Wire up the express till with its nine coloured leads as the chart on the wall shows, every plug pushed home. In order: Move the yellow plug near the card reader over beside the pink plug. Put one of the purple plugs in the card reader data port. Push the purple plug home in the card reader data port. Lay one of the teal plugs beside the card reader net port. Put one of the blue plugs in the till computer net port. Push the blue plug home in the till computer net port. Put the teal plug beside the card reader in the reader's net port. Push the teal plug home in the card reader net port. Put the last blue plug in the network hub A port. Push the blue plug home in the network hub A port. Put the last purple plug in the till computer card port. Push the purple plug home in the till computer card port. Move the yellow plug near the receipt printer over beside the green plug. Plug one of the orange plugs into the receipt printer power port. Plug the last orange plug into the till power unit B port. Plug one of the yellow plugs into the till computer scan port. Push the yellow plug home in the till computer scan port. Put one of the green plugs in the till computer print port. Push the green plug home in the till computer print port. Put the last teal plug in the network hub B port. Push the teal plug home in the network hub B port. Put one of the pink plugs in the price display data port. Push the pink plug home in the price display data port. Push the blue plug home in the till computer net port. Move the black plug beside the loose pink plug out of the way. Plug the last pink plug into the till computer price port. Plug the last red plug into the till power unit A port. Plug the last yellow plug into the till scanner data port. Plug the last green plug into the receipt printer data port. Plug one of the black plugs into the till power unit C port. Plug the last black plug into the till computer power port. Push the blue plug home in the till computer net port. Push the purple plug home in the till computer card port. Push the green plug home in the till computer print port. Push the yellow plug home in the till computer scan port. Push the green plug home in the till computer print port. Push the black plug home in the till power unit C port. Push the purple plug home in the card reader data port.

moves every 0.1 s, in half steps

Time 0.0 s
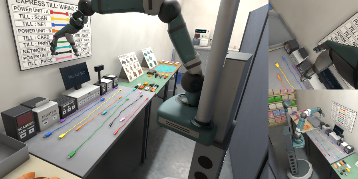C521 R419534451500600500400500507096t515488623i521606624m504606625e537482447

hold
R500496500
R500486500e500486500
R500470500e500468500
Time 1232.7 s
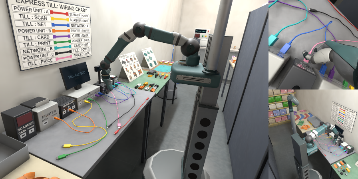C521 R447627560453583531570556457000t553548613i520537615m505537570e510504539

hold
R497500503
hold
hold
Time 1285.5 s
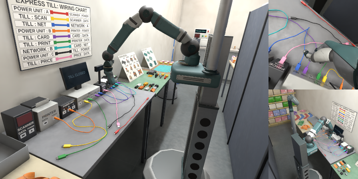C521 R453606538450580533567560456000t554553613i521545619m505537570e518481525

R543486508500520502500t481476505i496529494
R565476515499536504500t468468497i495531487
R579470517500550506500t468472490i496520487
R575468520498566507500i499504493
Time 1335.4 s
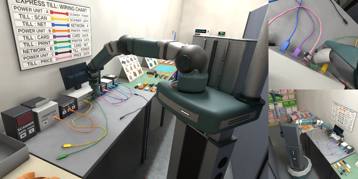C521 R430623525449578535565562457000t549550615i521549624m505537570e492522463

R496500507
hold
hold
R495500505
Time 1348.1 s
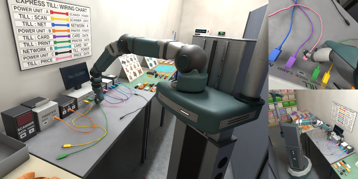C521 R436631522450580534566560455000t556553612i521545620m505537570e493521464

R503512505
hold
R500502502
hold
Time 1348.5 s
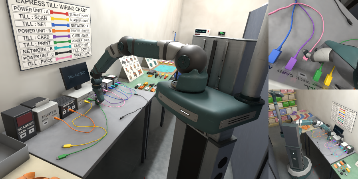C521 R436633523450580534566561455000t556553612i521545620m505537570e493523465

hold
hold
Rt500498501
R500502500
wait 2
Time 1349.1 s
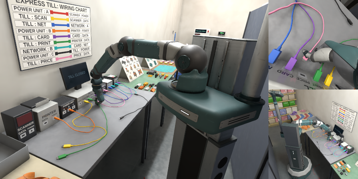C521 R436633523450580534566561455000t556552613i521545619m505537570e493523465

Rt500497501
hold
Rt492497504
Rt492500503
Rt491501503
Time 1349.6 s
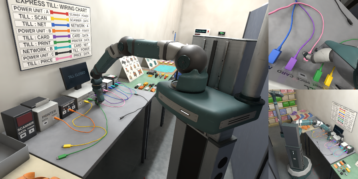C521 R436633523450580534566561455000t552548616i521545619m505537570e493523465

Rt491500503
Rt491498503
Rt491496504
Rt491495504i499501501
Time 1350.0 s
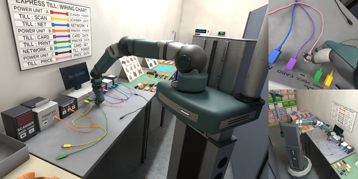C521 R436633523450580534566561455000t549546618i521545619m505537570e493523465

Rt491495504
hold
hold
hold
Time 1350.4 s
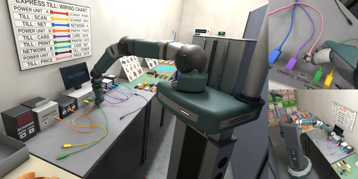C521 R436633523450579534566561455000t546540620i520545620m505537570e493523465

hold
hold
R502498500
R504494499
R505492497
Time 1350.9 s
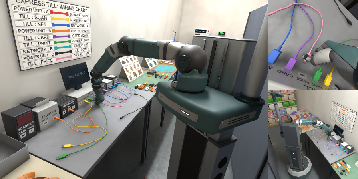C521 R437633523450580534566561455000t546540620i520546621m505537570e494522465

R507492496
hold
R504498499
hold
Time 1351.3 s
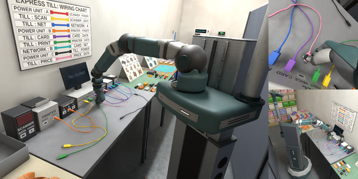C521 R438632522450580534566561455000t546540621i520547621m505537570e494520465

hold
hold
R513500493
R527498483500498500500
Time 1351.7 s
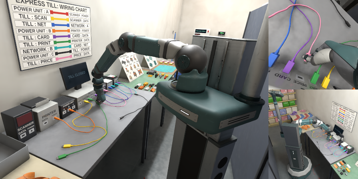C521 R440632521450580534566561455000t546539621i520547621m505537570e494518465

R536496479500496500500
R538498478500496500500
R535500477500494500500
R533498477500492498500
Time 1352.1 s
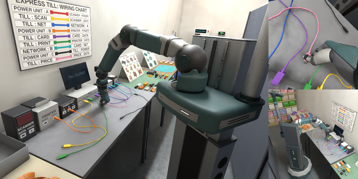C521 R447631516449579532567561458000t546539621i520547621m505537570e496509465

R535498477500490498500
R535500477500488500500
R535500475500486500500
R533500475500484498500
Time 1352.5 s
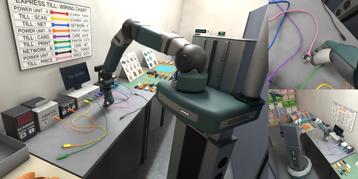C521 R454631512446579528571561463000t546539621i520547621m505537570e498503464

R533500475500482498500
R533500475500480500500
R533500475500480500500
R531500476500478500500
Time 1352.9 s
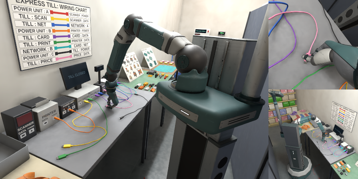C521 R462631505443580519576561475000t546539621i520547621m505537570e500498464

R529500476500478498500
R526500479500476498500
R524500482500476500500
R524500480500476500500
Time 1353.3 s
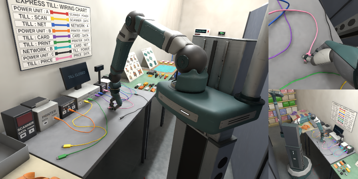C521 R467631500440580508579560489000t546539621i520547621m505537570e502494464

R524500480500476500500
R522500480500476500500
R522500480500476500500
R522500480500478500500
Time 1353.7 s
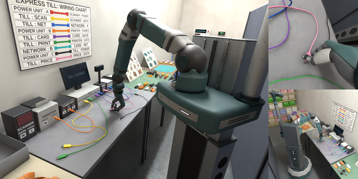C521 R472631495440580498580560504000t546539621i520547621m505537570e504492464

R520500481500478500500
R518500481500476500500
R514500482500476500500
R514500482500476500500
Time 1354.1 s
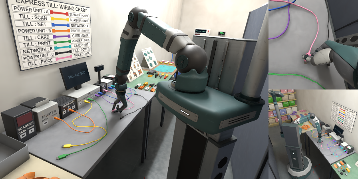C521 R475631491441580487578560518000t546539621i520547621m505537570e505490464

R514502482500476500500
R512502483500476498500
R510500483500478498500
R510502483500478500500
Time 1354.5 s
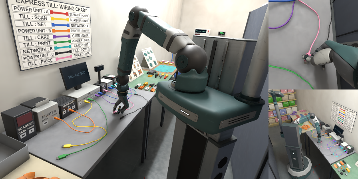C521 R478632487444580477574560531000t546539621i520547621m505537570e506489464

R507506488500484500500
R506510492500490500500
R503508497
hold
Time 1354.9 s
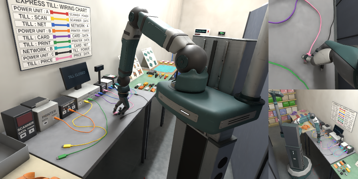C521 R479633485446580474571560536000t546539621i520546620m505537570e506490465

hold
Rt502503499i500499499
hold
R500502498i501500499
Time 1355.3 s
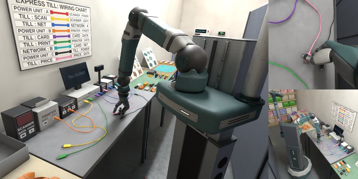C521 R479633485446580474571560536000t549540620i520545619m505537570e506490465

Rt501505498
Rt501507497
Rt501508496
Rt500508497
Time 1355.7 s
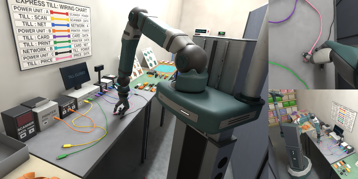C521 R479633485446580474571560536000t551545617i521546619m505537570e506490465

hold
hold
R500488500t514507491i500499501
R502474501t512509491
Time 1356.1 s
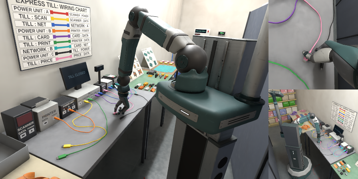C521 R479632485446580474572560535000t554549615i521546620m505537570e506489464

R507468504500494500500
R514468507500488500500t500504498
R524468513500478500500t495501501
R533466518500472500500t494500502i500500499
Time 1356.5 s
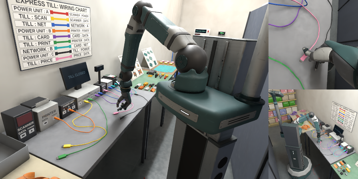C521 R483625487449580468567560544000t560557609i521545620m505537570e510483464

R535466518500470500500t496500502
R531472515500474500500
R516484508500484500500
R505494503
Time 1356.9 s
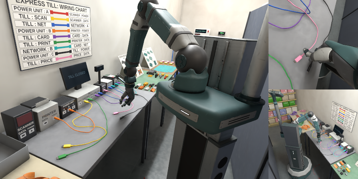C521 R489620489455580460559560554000t558556610i521545619m505537570e516479464

hold
hold
Rt494500502i500495495
Rt497497503
hold
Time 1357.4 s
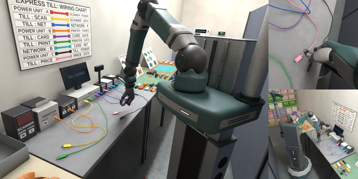C521 R489620489455580460559560554000t554555612i521540615m505537570e516478464

hold
hold
Rt500499500
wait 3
Ri501505505
hold
hold
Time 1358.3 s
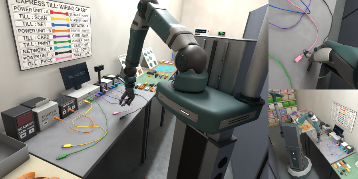C521 R489620489455580460559560554000t554553613i522543618m505537570e516478464

Ri499502502
hold
Ri499500500
hold
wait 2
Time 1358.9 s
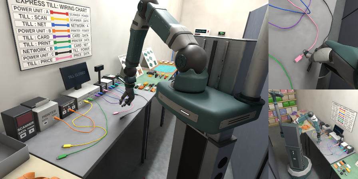C521 R489620489455580460559560554000t554553613i520545619m505537570e516478464

R484514492500512500500
R469530483500524500500
R460538479500530500500
R462540479500530500500
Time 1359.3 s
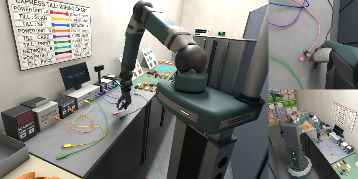C521 R482626486449580468568560542000t554553613i520545619m505537570e511483464

R473538484500522500500
R486532493500512500500
R494524500
R497518503
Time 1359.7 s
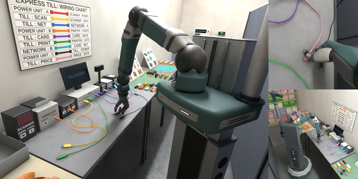C521 R479632485446580472571560537000t554553613i520545619m505537570e506489464

R499510502
hold
Rt499500499
Rt499498498
Rt500496501
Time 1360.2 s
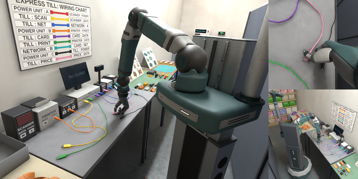C521 R479633485446580473571560537000t554552612i520545619m505537570e505490465

hold
R500502500t500502499
Rt500503499
hold
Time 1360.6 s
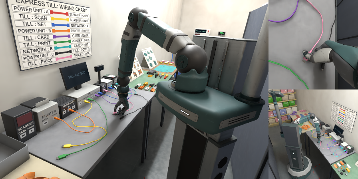C521 R479633485446580473571560537000t554551612i520544619m505537570e505490465

Rt499504499i500502501
Rt499503499
Rt492501502i500502501
Rt492500503i500502501
Rt492498503
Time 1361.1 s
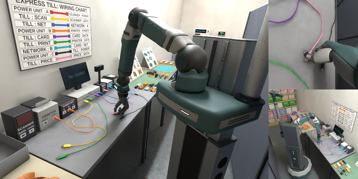C521 R479633486446580473571560537000t551551614i520546620m505537570e505490465

Rt495498502
Rt497497502i501501501
hold
hold
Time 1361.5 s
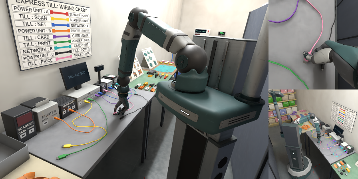C521 R479633485446580473571560537000t551548615i521545620m505537570e505490465

hold
Rt497501501
Rt497502500i500503500
hold
hold
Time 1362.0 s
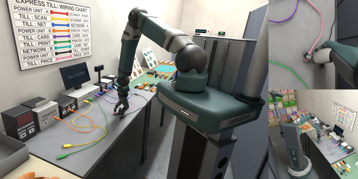C521 R479633485446580473571560537000t551549615i521545619m505537570e505490465

R500492500
R501484498
R503482495t494503500i500498500
R506484492500496500500t494504500i500497499
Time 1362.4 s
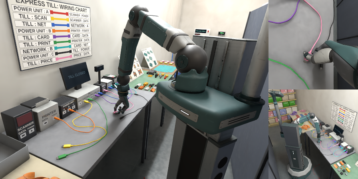C521 R479631485446580473571560537000t550550614i521546619m505537570e506488464

R513488486500490500500
R520492481500488500500t495504500i500497499
R523494478500486500500t495503500
R523496476500486500500t495502501
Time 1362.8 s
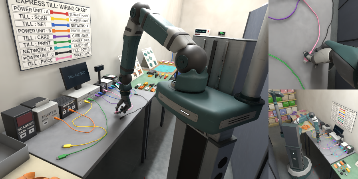C521 R483629481449580468567560543000t550551614i521543618m505537570e508485463

R521496478500486500500
R521498478500486500500
R522500480500486500500
R520502483500486498500
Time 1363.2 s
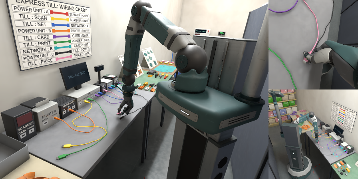C521 R487628476452580463562560550000t550550615i520542618m505537570e509483463

R519502485500486500500
R519502485500488500500
R512500489500492500500
hold
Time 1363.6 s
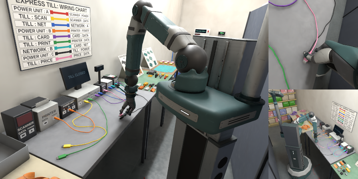C521 R491629473456580459558560555000t550550615i520542618m505537570e510483463

hold
hold
R500502500500496500500
R498504500502490501500
